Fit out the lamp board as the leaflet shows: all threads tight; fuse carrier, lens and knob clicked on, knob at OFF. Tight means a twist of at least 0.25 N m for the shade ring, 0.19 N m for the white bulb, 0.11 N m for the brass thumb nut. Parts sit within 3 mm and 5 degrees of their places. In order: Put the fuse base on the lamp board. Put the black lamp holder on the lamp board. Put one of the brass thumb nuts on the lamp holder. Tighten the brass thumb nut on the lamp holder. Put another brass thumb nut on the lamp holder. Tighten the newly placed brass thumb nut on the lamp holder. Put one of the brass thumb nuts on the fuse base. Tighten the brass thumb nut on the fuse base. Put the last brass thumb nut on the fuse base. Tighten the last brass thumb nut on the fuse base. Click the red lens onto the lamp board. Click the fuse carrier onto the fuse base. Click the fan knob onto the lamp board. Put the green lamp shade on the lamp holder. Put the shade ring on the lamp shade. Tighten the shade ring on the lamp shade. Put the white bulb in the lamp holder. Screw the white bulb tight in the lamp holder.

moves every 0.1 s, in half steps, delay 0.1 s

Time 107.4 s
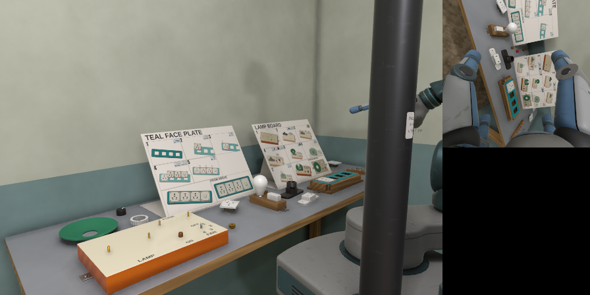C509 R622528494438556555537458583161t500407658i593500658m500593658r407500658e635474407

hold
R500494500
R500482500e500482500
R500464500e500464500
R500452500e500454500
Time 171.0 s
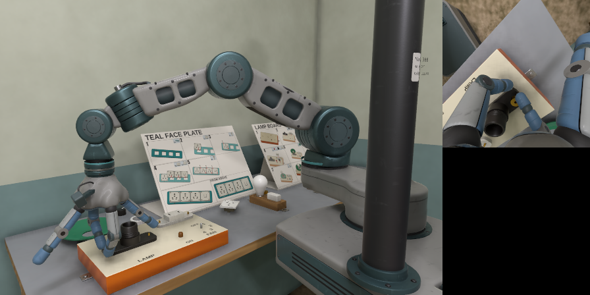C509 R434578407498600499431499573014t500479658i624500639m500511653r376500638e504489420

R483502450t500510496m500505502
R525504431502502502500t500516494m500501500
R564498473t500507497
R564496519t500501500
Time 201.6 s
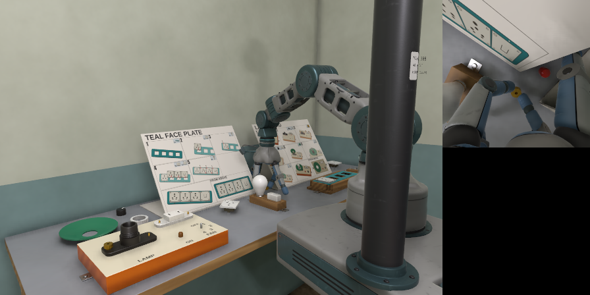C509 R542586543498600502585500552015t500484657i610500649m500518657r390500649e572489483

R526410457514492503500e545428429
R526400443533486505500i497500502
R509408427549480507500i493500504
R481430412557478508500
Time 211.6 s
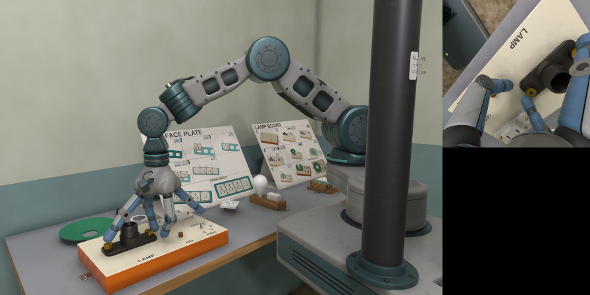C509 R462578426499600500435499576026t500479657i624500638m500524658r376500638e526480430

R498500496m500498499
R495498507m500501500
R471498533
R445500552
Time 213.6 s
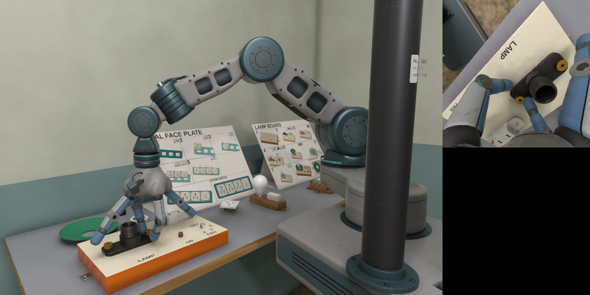C509 R458578424499600501434499576035t500479657i624500638m500532660r376500638e523480428

R445500530
R451502477m500498500
R481498436
R514502422t500510496
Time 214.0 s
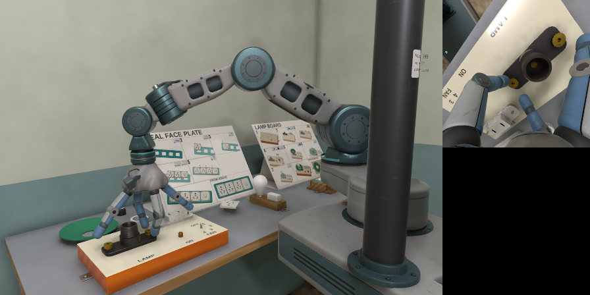C509 R452578429501600500435501576033t500469661i624500638m500521657r376500638e518485432

R555502470t500507497
R555498524t500501500m500501500
R517504565m500493497
R473502567m500485495
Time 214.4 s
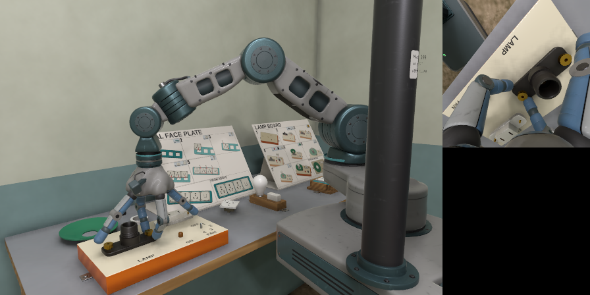C509 R459578425499600501435499576032t500479657i624500638m500530660r376500638e524481429

R442500526m500493498
R449502475m500499500
R481500436e495506470
R514502424t500510496
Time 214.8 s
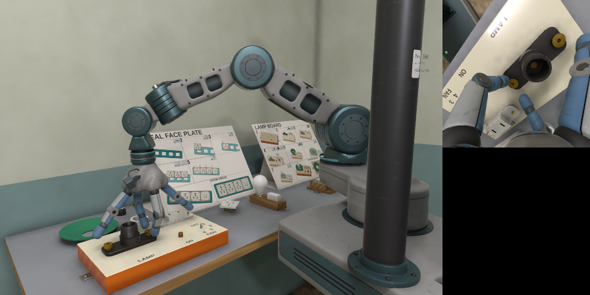C509 R452578429501600500435501576032t500469661i624500638m500520657r376500638e517484432

R555502472
R555498524t500501500
R517504563m500493497
R473502565t500499501m500486495
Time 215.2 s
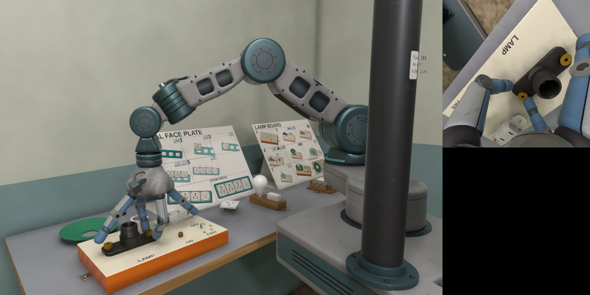C509 R459578425499600501435499576032t500479657i624500638m500530660r376500638e524481429

R442500526
R449502477m500498500
R481500436m500501500
R516502426t500511497m500501501e527486467
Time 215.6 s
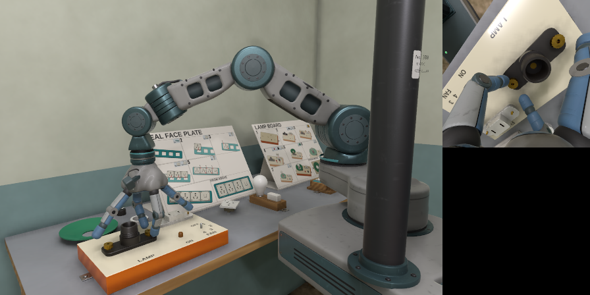C509 R452578428501600500435501576032t500469660i624500638m500520657r376500638e517484432

R555500472e547482487
R555496526t500501499
R517504565t500499500
R471502565m500485495
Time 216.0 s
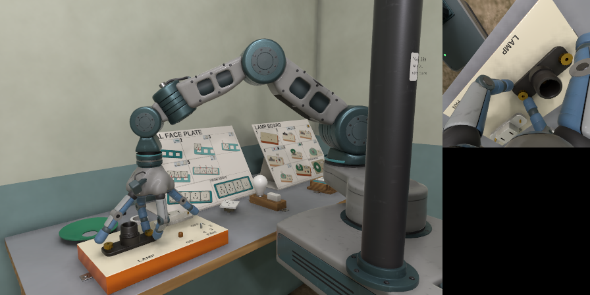C509 R459578425499600501435499576031t500480657i624500638m500530660r376500638e524481429

R440500524m500494497
R449502475m500499499
R481500436
R514502422t500510497m500501501
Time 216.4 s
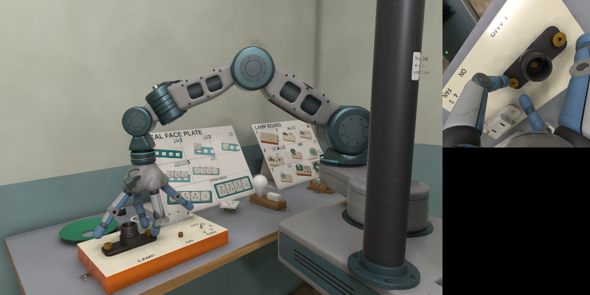C509 R452578429501600500435501576033t500469660i624500638m500521657r376500638e518485432

R553502470
R560496520t500501500
R546504533t500499500
R539508530m500487496
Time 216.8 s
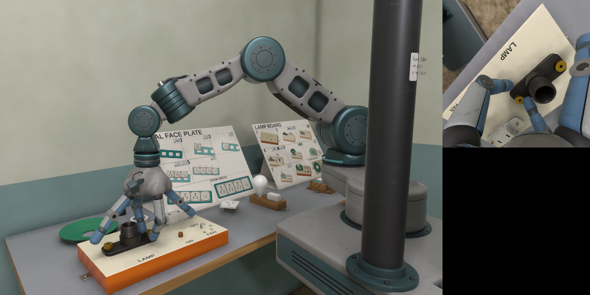C509 R458577423498600501434498576037t500479657i624500638m500535662r376500638e523480428

Rm500484495
Rm500492497
R498500498m500498499
hold
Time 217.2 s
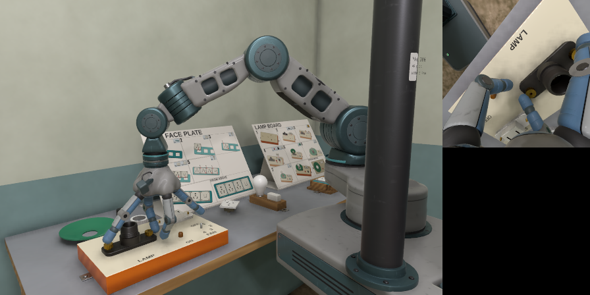C509 R461578425500600500436499577022t500478657i624500638m500519657r376500638e526479430

R484500516m500501500
R457498547m500501500e470526521
R438500543m500503501
R440502500
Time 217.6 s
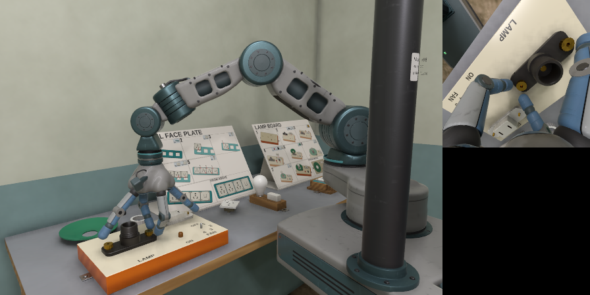C509 R456578431500600500436500577023t500478657i624500638m500520657r376500638e523482432

R465498455t500503499
R500500426t500509497
R545504451t500511497
R565498503t500503499
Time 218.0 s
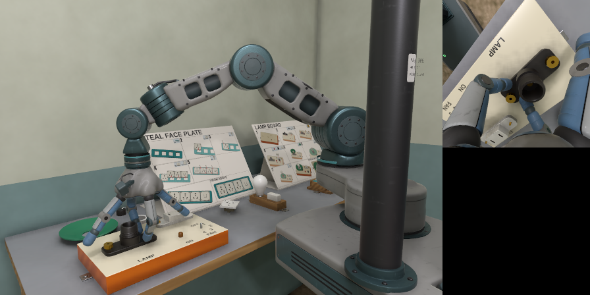C509 R452578423500600500435500576025t500477658i624500638m500521657r376500638e518484429

R535500549t500499500
R498506577m500488496
R455502549m500489497e462528522
R439502498m500497499e456532499
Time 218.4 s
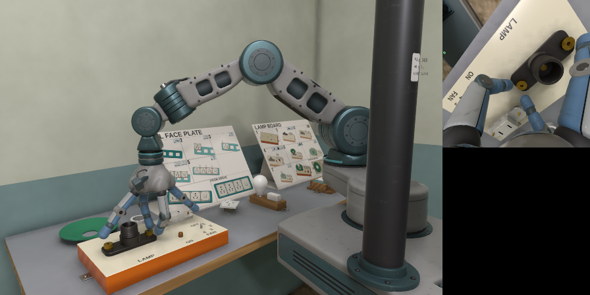C509 R456578431499600500436499576025t500478657i624500638m500523658r376500638e522481432

R462498468500508502500t500502500
R494496462501524506500t500509498
R520498480502528502500t500513496
R524496496500516502500t500507498
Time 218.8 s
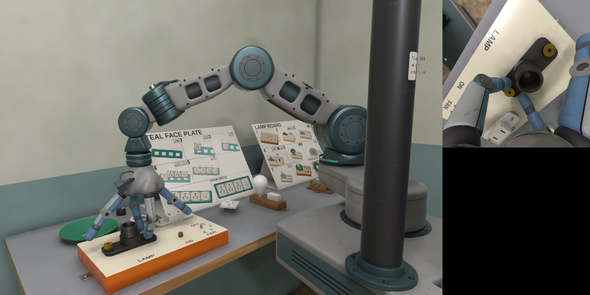C509 R452578426500600500443500582025t500477658i624500638m500521657r376500638e518484430

R508498499t500501500
Rt500498500
hold
R502498500500504500500t500504500m500496500
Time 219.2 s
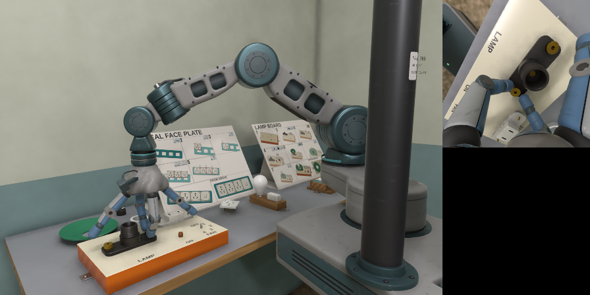C509 R454577426500600500447500585023t500479657i624500638m500521657r376500638e521483430

R500500500500514500500t500504500
R500500500500514500500m500496500
R500500500500508500500t500502500m500496500
Rt500504498m500494497
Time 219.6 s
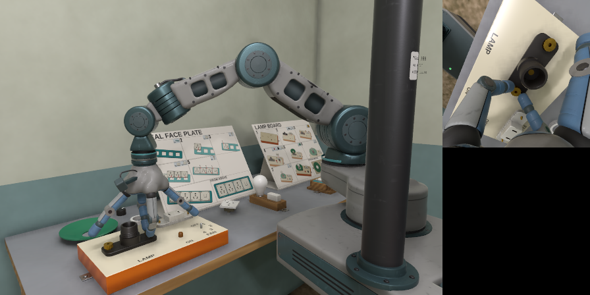C509 R454577426499600500453500588017t500482657i624500638m500518657r376500638e521483430

Rt500512493i498500502m500482489r503500503
R502502500t500520488i496500504m500471480r506500506
R502506500t500518490i493500506m500473483r507500506
R502508500500506500500t500511494i493500505m500480487r508500506
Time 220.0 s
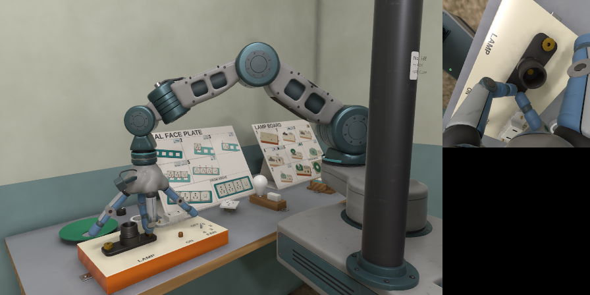C509 R454577426499600500454499589002t500490653i621500640m500510653r380500642e521483430

R502510500500518498500t500512493i493500505r507500505
R502510500500528498500i493500505m500478485r507500505
R502510500500532498500t500513492i494500504r507500505
R502510500500528500500t500514492i493500504m500476484r507500505
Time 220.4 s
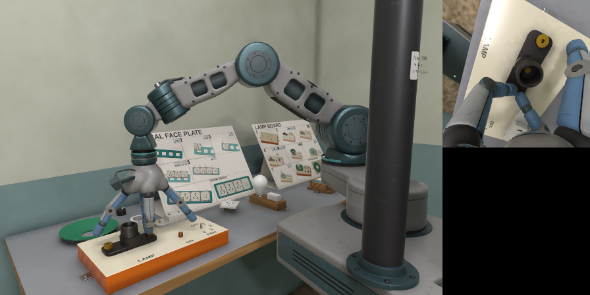C509 R454577426499600500467500594002t500489653i613500647m500510653r388500648e520483430

R502510500500520500500t500514491i493500504m500475483r507500504
R502510500500514498500
R502510500500512498500
R502510500500510500500t500515491i496500502m500475482r504500502
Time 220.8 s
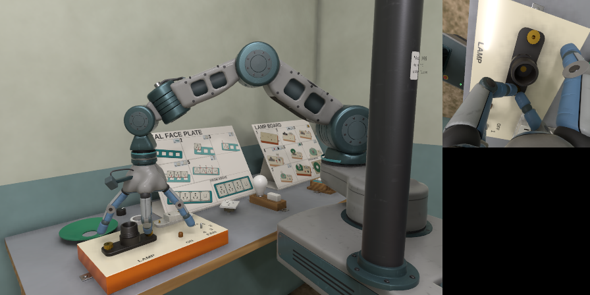C509 R454577426500600500480499598002t500489653i606500651m500510654r396500653e520482430

R502510500500510500500i496500502r505500502
R500500500500498500500
Ri498500502r504500502
hold
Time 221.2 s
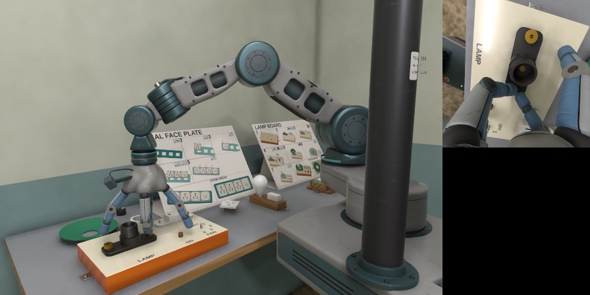C509 R454577426499600501481499598002t500489653i602500652m500510654r401500655e521482430

Ri497500502
Ri495500503
R500500500500500498500t500513492i498500501m500477484r498500499
Rt500505497i509500495m500489493r489500494
R502500500498500498500t500494502i521500487m500504501r478500486
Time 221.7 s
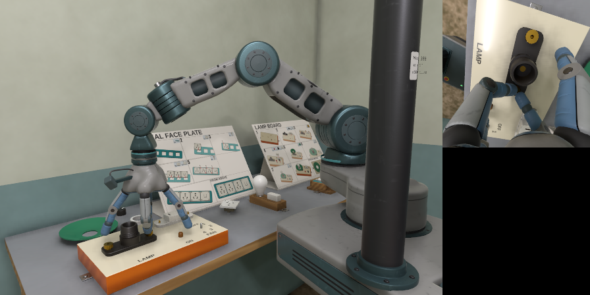C509 R454577426499600501481499598002t500490654i599500655m500510654r402500656e520482430

Rt500489504m500511504
Rt500487505i514500490m500513505r486500490
R500500500i509500492m500513505r491500492
Rt500498501m500506502
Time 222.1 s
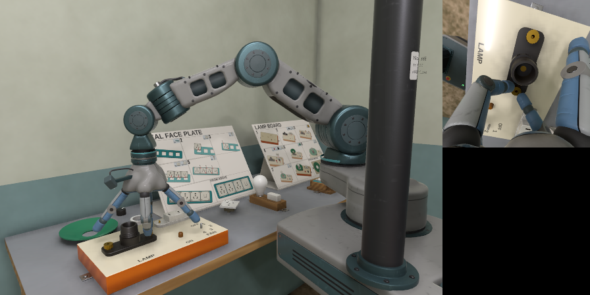C509 R454577426500600500481500598014t500482656i617500644m500515655r383500644e520482430

R500494502t500498500m500503500r497500497
R504482502t500499499
R515468510503498506500
R537456524510490521500
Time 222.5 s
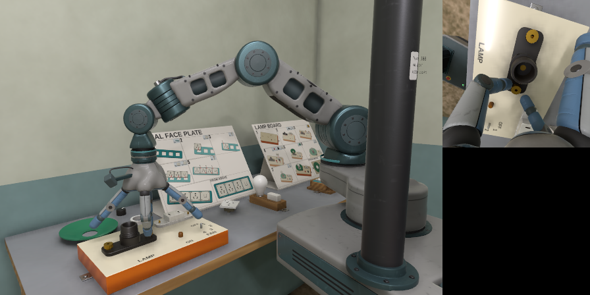C509 R455575426500600500481500598029t500476658i624500638m500524658r376500638e521482430

R554452537518484536500
R560456540525480548500
R559462542531478549500
R559460544535474545500
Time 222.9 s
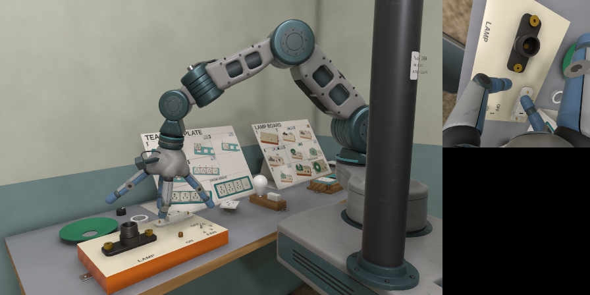C509 R464566433476597510473483595030t500476657i624500638m500524658r376500638e543470429

R564452552538470532500
R569442561537466510500
R569434569537464490500
R568432573538464480500
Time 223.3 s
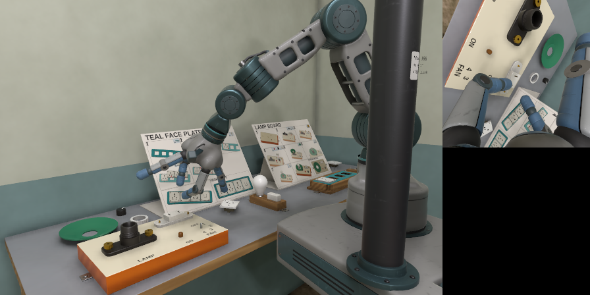C509 R477555445451583525460452578030t500476657i624500638m500524658r376500638e568460427

R568430573536464474500
R568430571535464472500
R568430573533464468500
R568430573529466465500
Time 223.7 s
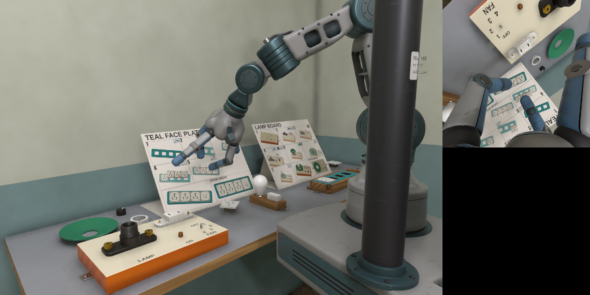C509 R492540460455582535433443549030t500476657i624500638m500524658r376500638e584455429

R568430573526468463500
R568432573523470465500
R563440568519476472500
R550452553514484482500
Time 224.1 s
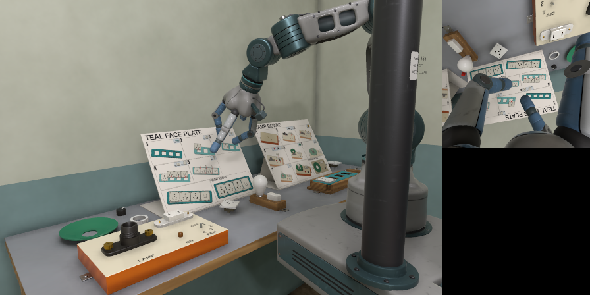C509 R507525476466585541412456518030t500476657i624500638m500524658r376500638e595454429

R532468535509492491500
R514486517
R503496506500500500500
R498500500500500500500
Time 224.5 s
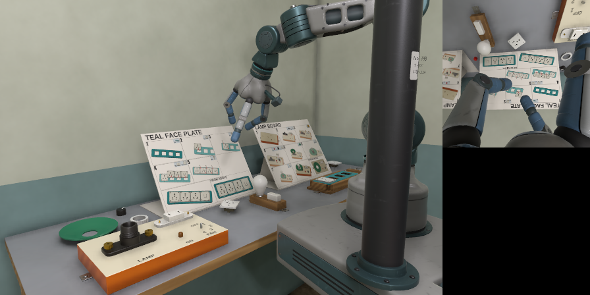C509 R515518484470584545408462508030t500476657i624500638m500524658r376500638e599453428

hold
hold
hold
Rr504500503
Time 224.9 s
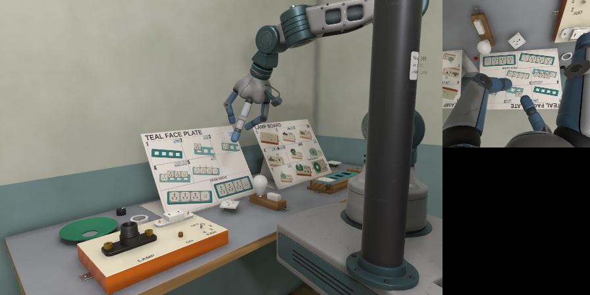C509 R515518484470584545408462507030t500476657i624500638m500524658r376500638e599453428

Rr514500511
Rr514500511
Rr515500510
Rr515500509
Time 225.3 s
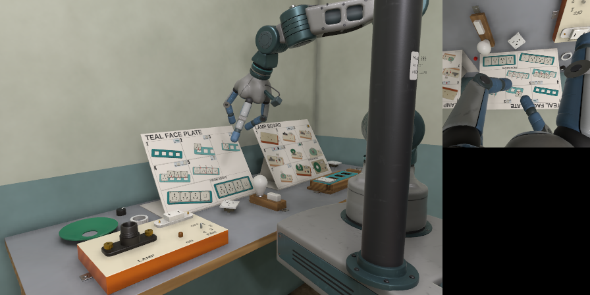C509 R515518484470584545408462507030t500476657i624500638m500524658r388500647e599453429

Rr516500508
Rr516500508
Rr517500507
Rr517500506
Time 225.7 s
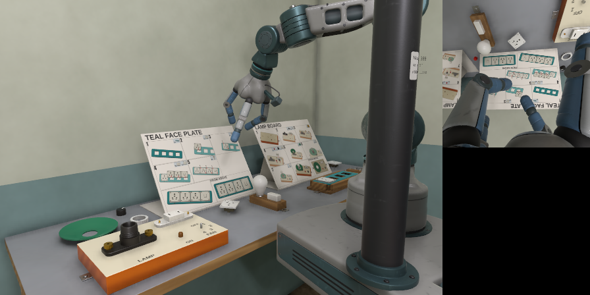C509 R515518484470584545408462508030t500476657i624500638m500524658r406500657e599453429

Rr517500505
Rr517500504
Rr517500503
Rr518500502
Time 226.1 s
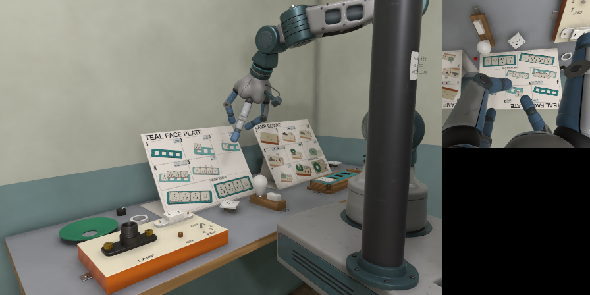C509 R515518484470584545408462508030t500476657i624500638m500524658r424500663e599453429

Rr518500501 B500500496
Rr518500500 B501500490
Rr517500499 B502500483
Rr517500499 B503500476
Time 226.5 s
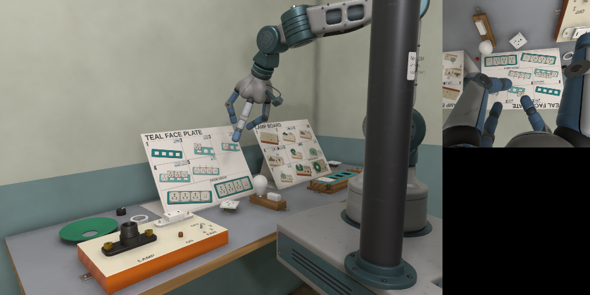C509 R517518486470584545408462509030t500476657i624500638m500524658r448500665e600453428

Rr517500498 B503500470
R502500500r517500497 B504500464
Rr517500496 B505500458
Rr516500495 B506500452
